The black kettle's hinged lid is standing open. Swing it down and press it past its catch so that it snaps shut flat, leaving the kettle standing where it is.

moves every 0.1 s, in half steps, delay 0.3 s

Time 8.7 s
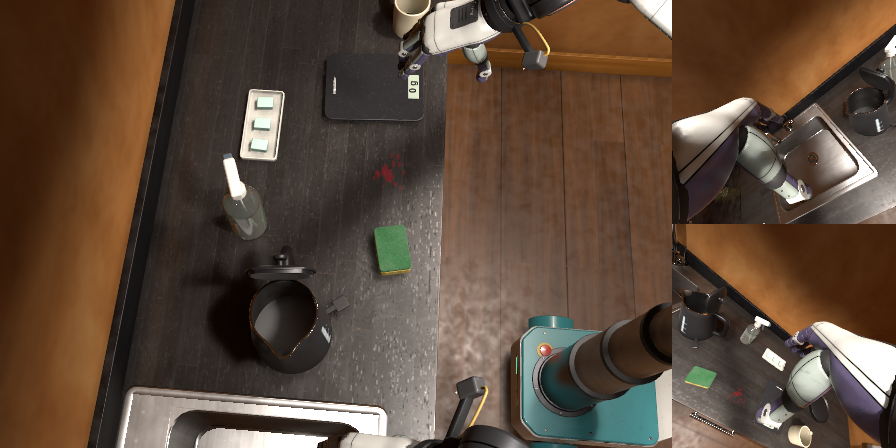C570 R538718388500600500400500508093t515490622i521603619m504605623r487605619l472601598e610716435 L509717255500600500600500492093t515510622i521397619m504395623r487394619l472399598e584720212

hold
R490508493500498500500
R471524482500496500500
R450538471500494500500 L500500500
R436550464500492500500
R433554458500492500500
R434556459501492501500
R434556459500492503500
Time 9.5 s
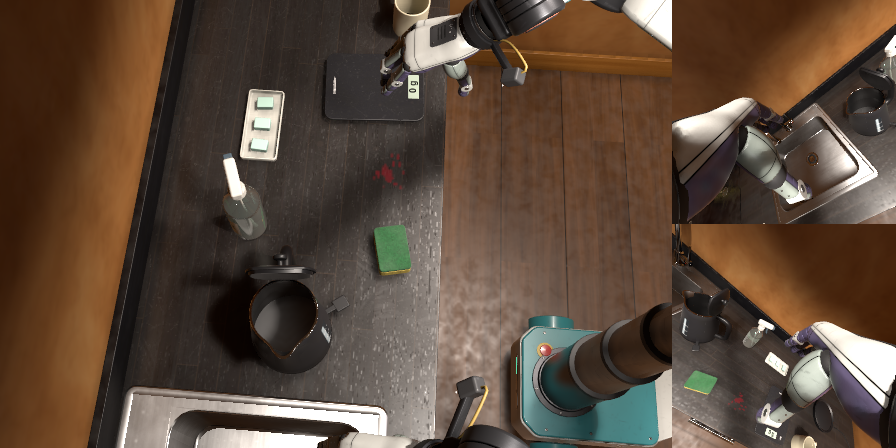C570 R529724383500600500400500505093t515490622i521603619m504605623r487605619l472601598e606718432 L509717255500600500600500492093t515510622i521397619m504395623r487394619l472399598e584720212

R433556458499492501500
R433556458499490501500
R436558458500490503500
R438560458500492503500
R440560456499492501500 L503498500
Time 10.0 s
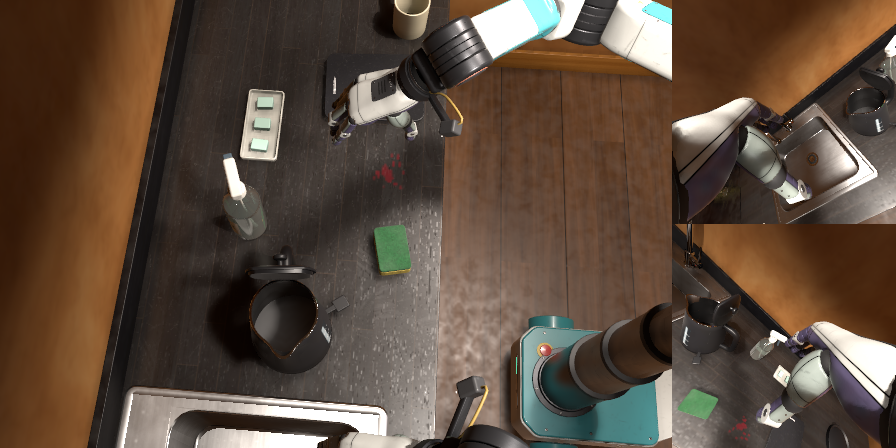C570 R509741370501600500400501495093t515490622i521603619m504605623r487605619l472602598e594725418 L509717255500600500600500492093t515510622i521397619m504395623r487394619l472399598e584720212

R441562455501492501500
R444564455501492501500
R457560458500492503500e477522447
R473552465499494501500e488524460
R488534478499496501500
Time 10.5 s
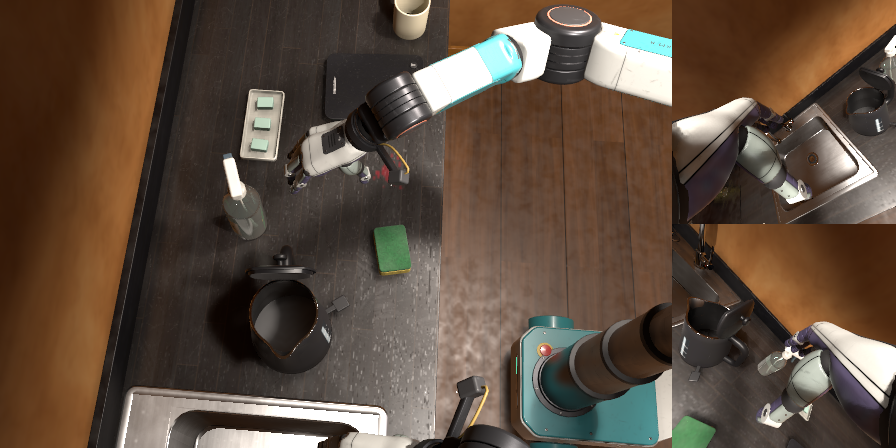C570 R494757359501600500401501488093t515490622i521603619m504605623r487605619l472602598e586728406 L509717255500600500600500492093t515510622i521397619m504395623r487394619l472399598e584720212

R497512492
R500502500
hold
hold
R501506484
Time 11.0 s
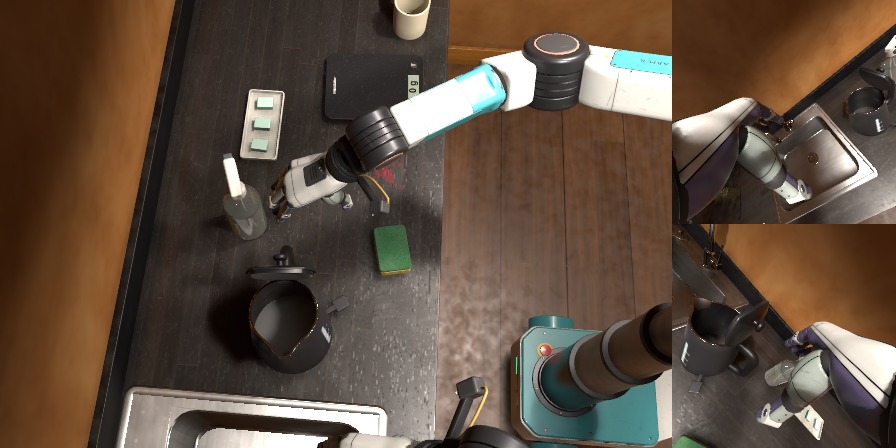C570 R488766353500600500401500484093t515490622i521603619m504605623r487605619l472602598e583732397 L509717255500600500600500492093t515510622i521397619m504395623r487394619l472399598e584720212

R501516457
R502520435
R502514421
R501510418
R501510418
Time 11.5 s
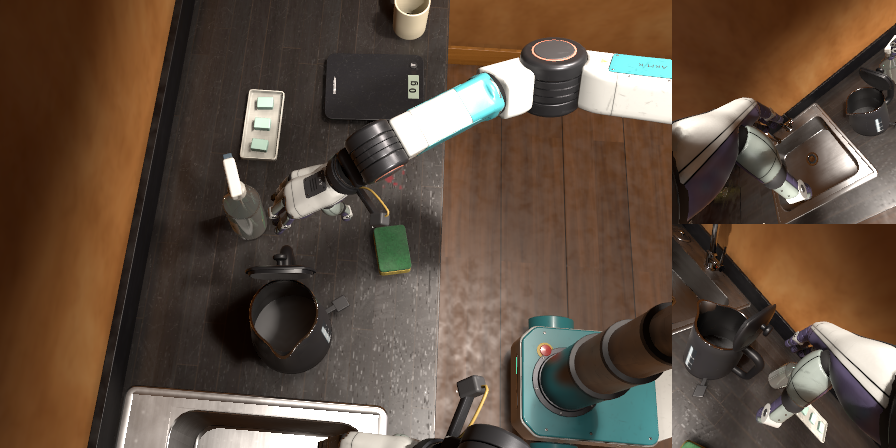C570 R488769347500600500401500484093t515490622i521603619m504605623r487605619l472602598e582733395 L509717255500600500600500492093t515510622i521397619m504395623r487394619l472399598e584720212

R503518419e486494450
R503528422e486486453
R504534433e489490458
R504534447
R504532463
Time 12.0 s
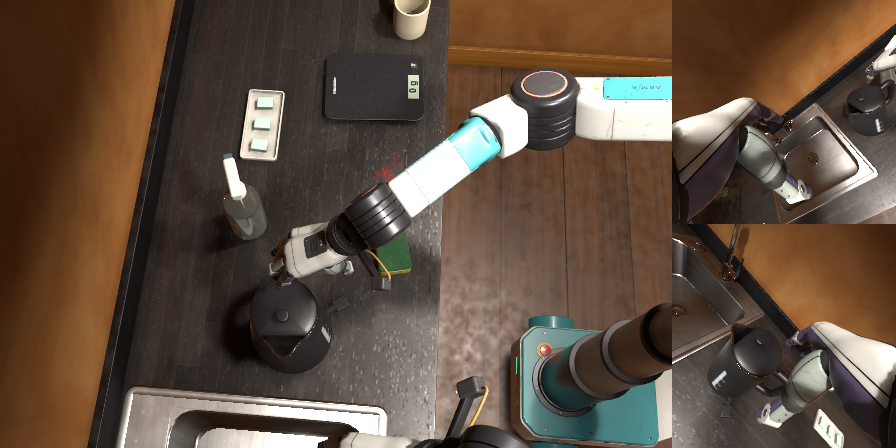C570 R488774325500600500401500484093t515490622i521603619m504605623r487605619l472602598e578733381 L509717255500600500600500492093t515510622i521397619m504395623r487394619l472399598e584720212

R503528476
R504522487
R504520496
R501520499
Rm502497501
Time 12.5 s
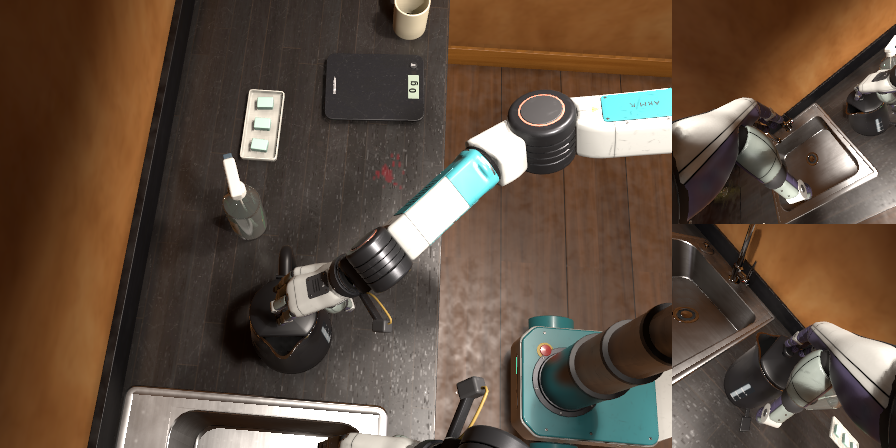C570 R489782313500600500401500484093t515490622i521603619m503607622r487605619l472602598e576733371 L509717255500600500600500492093t515510622i521397619m504395623r487394619l472399598e584720212

R503516500m503497501
hold
Rm503497502
R506494503m503497502
R512458508
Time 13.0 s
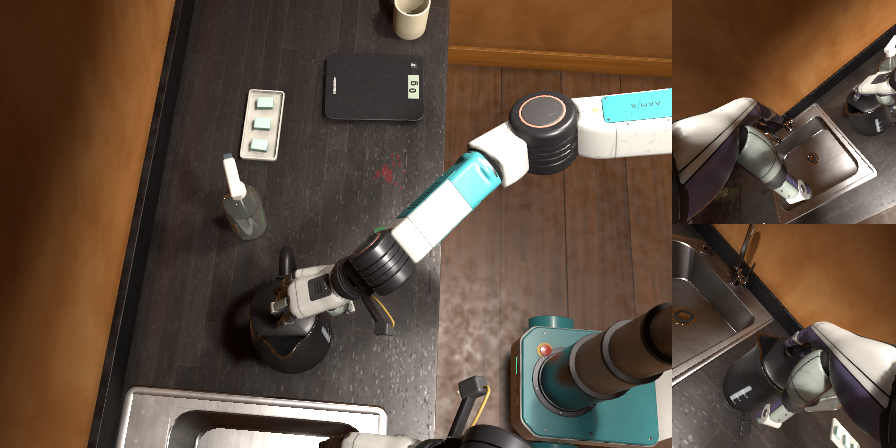C570 R488782313497600500401497485093t515490622i521603619m503606622r487605619l472602598e577734371 L509717255500600500600500492093t515510622i521397619m504395623r487394619l472399598e584720212

R521424519m503496502
R536408535m499500500
R548418546m499502499e508476569
R549434550m498502499e515486570
R536458535e512492549
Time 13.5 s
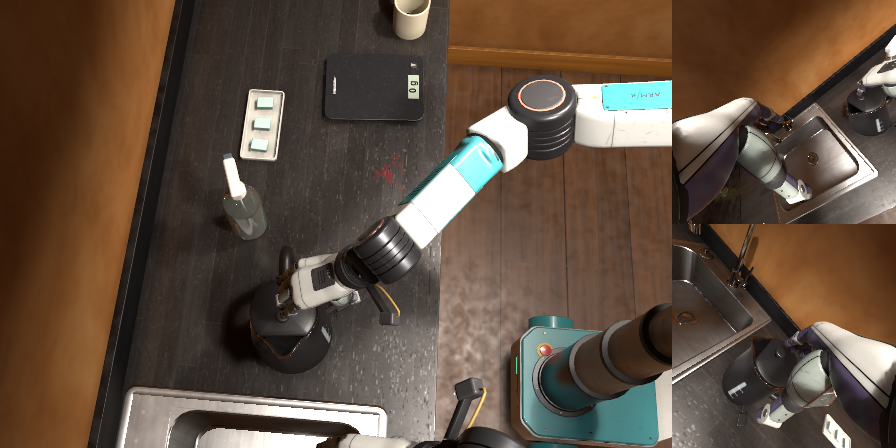C570 R492772316499600500401499484093t515490622i521603619m506603624r487605619l472602598e576730376 L509717255500600500600500492093t515510622i521397619m504395623r487394619l472399598e584720213

R516482518
R504496504
hold
hold
hold
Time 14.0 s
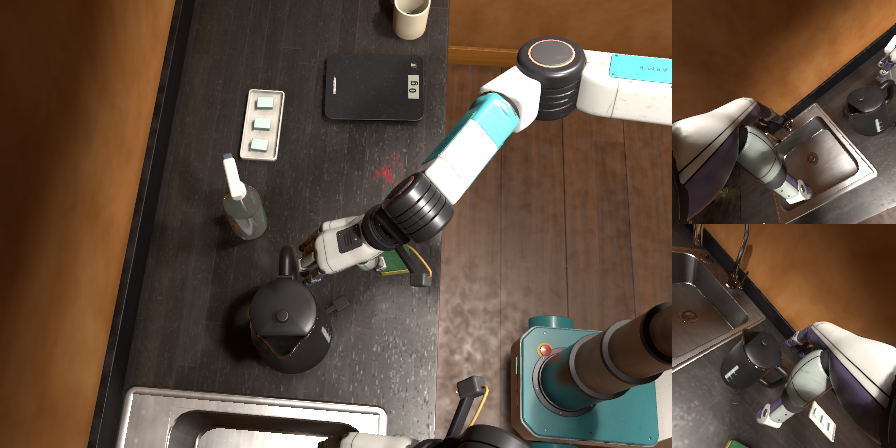C570 R500760324500600500401500484093t515490622i521603619m504605623r487605619l472602598e579727390 L509717255500600500600500492093t515510622i521397619m504395623r487394619l472399598e584720212

hold
hold
hold
hold
hold
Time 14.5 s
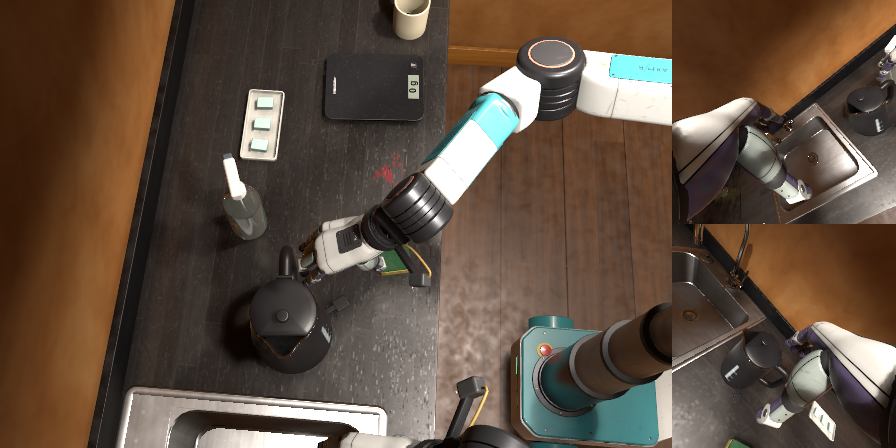C570 R500760324500600500401500484093t515490622i521603619m504605623r487605619l472602598e578727390 L509717255500600500600500492093t515510622i521397619m504395623r487394619l472399598e584720212

hold
hold
hold
hold
hold
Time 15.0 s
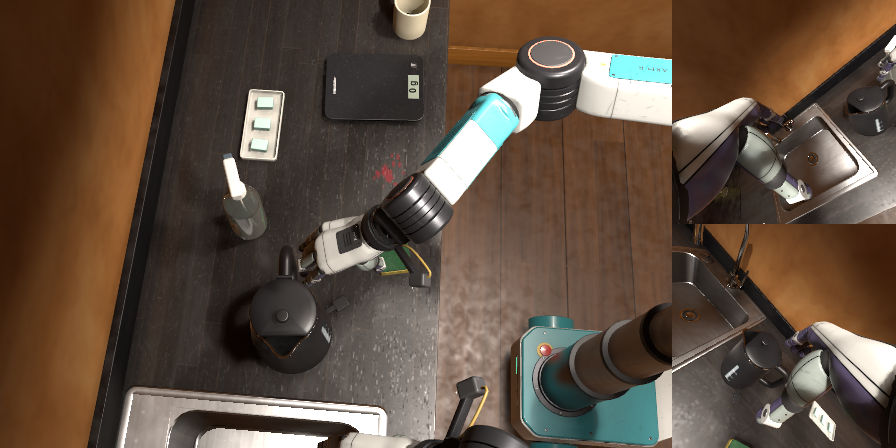C570 R500760324500600500401500484093t515490622i521603619m504605623r487605619l472602598e578727390 L509717255500600500600500492093t515510622i521397619m504395623r487394619l472399598e584720212

done
